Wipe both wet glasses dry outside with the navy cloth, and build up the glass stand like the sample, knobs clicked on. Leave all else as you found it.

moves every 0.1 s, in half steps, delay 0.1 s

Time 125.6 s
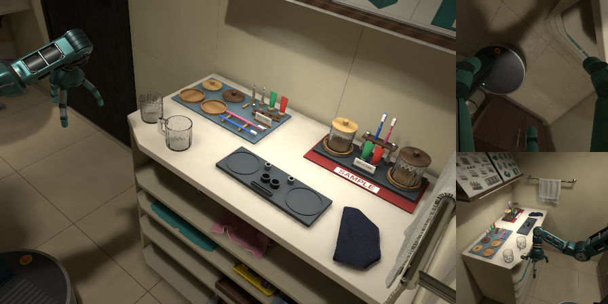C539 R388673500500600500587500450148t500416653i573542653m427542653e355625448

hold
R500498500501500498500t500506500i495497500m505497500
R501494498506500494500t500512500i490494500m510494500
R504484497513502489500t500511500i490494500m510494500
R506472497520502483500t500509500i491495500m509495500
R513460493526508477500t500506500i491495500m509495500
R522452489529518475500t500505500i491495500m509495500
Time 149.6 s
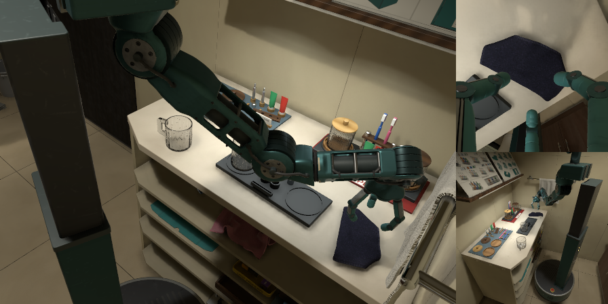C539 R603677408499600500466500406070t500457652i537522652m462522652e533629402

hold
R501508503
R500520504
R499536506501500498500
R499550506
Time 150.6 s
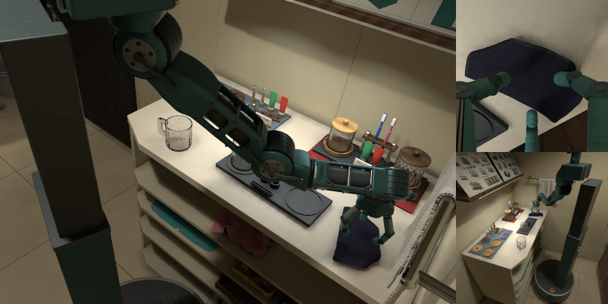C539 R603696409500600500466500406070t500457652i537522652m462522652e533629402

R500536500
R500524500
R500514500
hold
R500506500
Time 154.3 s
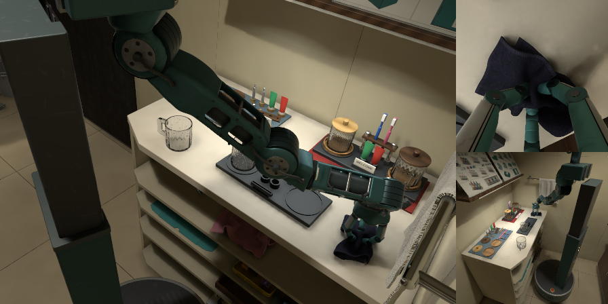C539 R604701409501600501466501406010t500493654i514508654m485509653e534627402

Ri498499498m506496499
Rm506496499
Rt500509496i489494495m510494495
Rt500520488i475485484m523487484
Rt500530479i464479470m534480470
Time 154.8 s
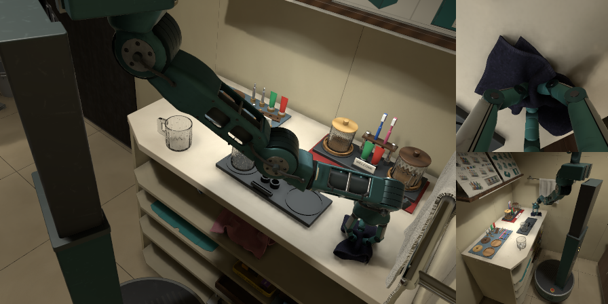C539 R604701409501600500466501406007t500492653i512507653m488507653e534627402

R497504501t500532477i462478466m537479466
R497496501
R497480501
R498458499
R500434500
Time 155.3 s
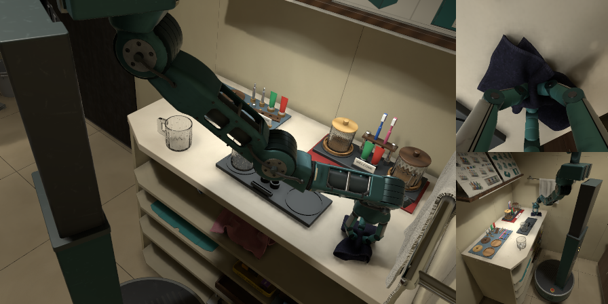C539 R604697409500600500466500406006t500493653i511506653m489506653e533629402

R500418500
R499422502
R500442500
R500464500
R500476500
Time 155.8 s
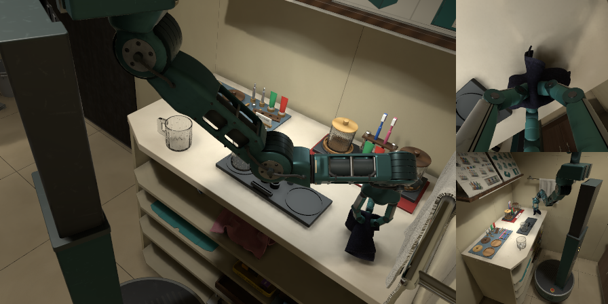C539 R603680409501600500466501406006t500493653i511506653m489506653e532630402

R500486500
R500490500
hold
hold
hold
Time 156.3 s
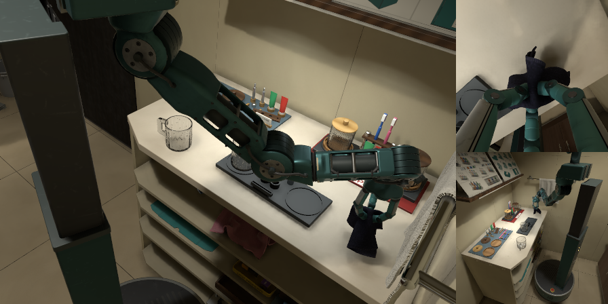C539 R603678409500600500466500406006t500493653i511506653m489506653e532629402

hold
hold
R500502500e499492502
Re497482501
Re497476501
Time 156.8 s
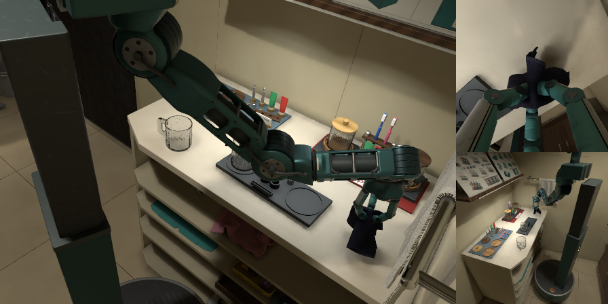C539 R603678409500600500466500406006t500493653i511506653m489506653e532629402

Re497472501
Re497468501
Re497462501
Re500458500
Re502456501
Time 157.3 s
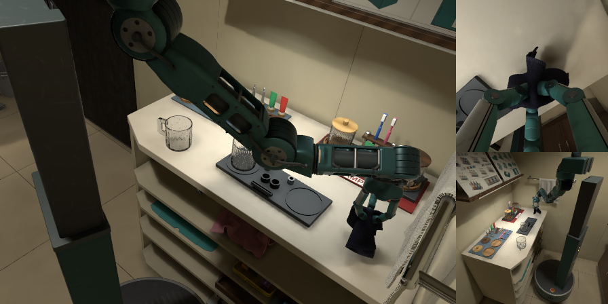C539 R603678409500600500466500406006t500493653i511506653m489506653e532619402

Re503454499
Re504454500
Re504456500
Re505460499
R500498500e505466499
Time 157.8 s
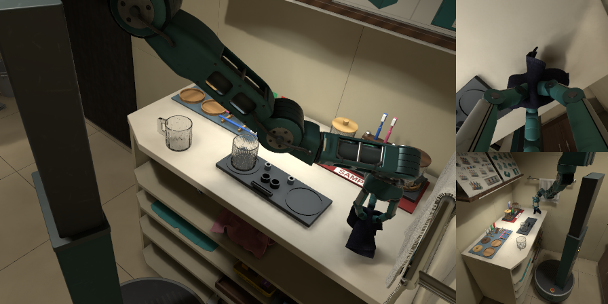C539 R603679409500600500466500406006t500493653i511506653m489506653e533607402

Re504474500
hold
hold
hold
hold
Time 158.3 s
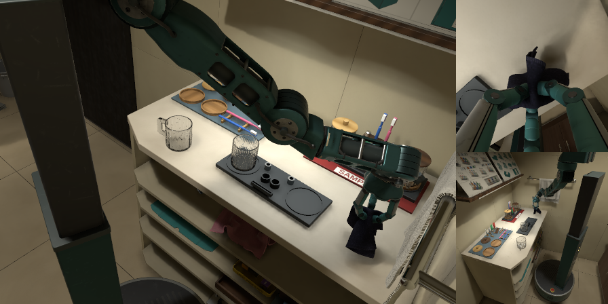C539 R603678409500600500466501406005t500493653i511506653m489506653e534604402

R502496504
R504492512498498499500
R507486535498492496500
R505484561497488498500
R497482594497482498500
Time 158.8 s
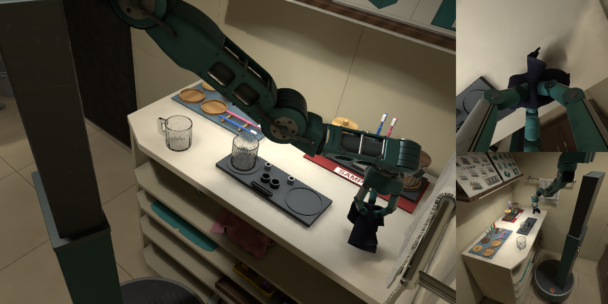C539 R605676416502600499470500405005t500493653i511506653m489506653e534604406

R490482618496478500500
R478488627496474500500
R469488626496474500500
R459490622497476501500
R454490619496476500500
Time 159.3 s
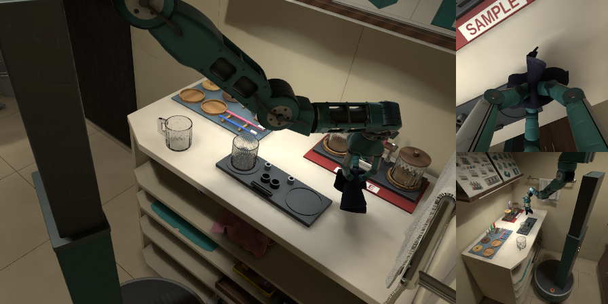C539 R599673447503600496491496400005t500492653i511506652m489506653e531608422

R443492615496476500500
R436492613496476500500
R428494608496476500500
R424494604496476500500
R416494597496478500500
